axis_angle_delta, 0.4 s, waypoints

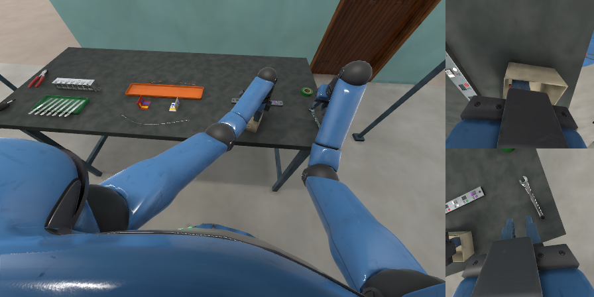R 706 -253 141, 44 -3 -90, -6 -100 0, 26. L 686 -11 21, 0 0 -100, -98 20 0, 0. Camera 98 17 616, 53 13 -84, 24 -97 0

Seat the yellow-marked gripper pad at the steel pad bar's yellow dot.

right position: 0.0 0.1 -0.1; rotation: 0.21 -0.28 0.94 0.7
left position: -0.7 1.1 -0.1; rotation: -0.74 0.54 0.40 0.7
